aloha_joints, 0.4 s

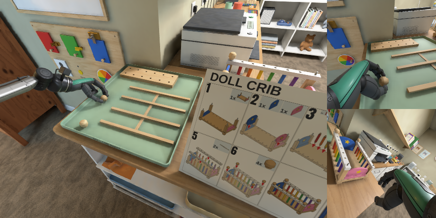R joints 95 83 -77 69 124 -55 -48, 575 -541 197, 26 13 -96, 88 37 29, 34, tips 15 22 124, 24 71 125, 6 71 125, -10 40 66, -21 39 60. L joints 78 67 -81 65 131 -43 -19, 615 399 23, -1 -53 -85, -100 4 -2, 23, tips 15 -28 124, 24 -66 125, 6 -66 125, -10 -40 61, -21 -39 55. Torso joints 189. Base. Head 11 34. Camera 171 17 456, 68 16 -71, 19 -98 -4
[1.353, 1.161, -1.417, 1.126, 2.293, -0.742, -0.323, 0.24, 0.015, -0.028, 0.124, 0.024, -0.066, 0.125, 0.006, -0.066, 0.125, -0.010, -0.040, 0.061, -0.021, -0.039, 0.055, 1.655, 1.452, -1.345, 1.202, 2.173, -0.962, -0.834, 0.35, 0.015, 0.022, 0.124, 0.024, 0.071, 0.125, 0.006, 0.071, 0.125, -0.010, 0.040, 0.066, -0.021, 0.039, 0.060, 0.189, 0.000, 0.000, 0.000, 0.199, 0.599]

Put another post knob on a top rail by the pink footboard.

[1.363, 1.168, -1.421, 1.140, 2.275, -0.738, -0.309, 0.08, 0.016, -0.034, 0.123, 0.023, -0.062, 0.125, 0.006, -0.065, 0.124, -0.010, -0.040, 0.059, -0.021, -0.040, 0.053, 1.655, 1.452, -1.345, 1.203, 2.173, -0.962, -0.834, 0.35, 0.015, 0.022, 0.124, 0.024, 0.071, 0.125, 0.006, 0.071, 0.125, -0.010, 0.040, 0.066, -0.021, 0.039, 0.060, 0.189, 0.000, 0.000, 0.000, 0.199, 0.599]
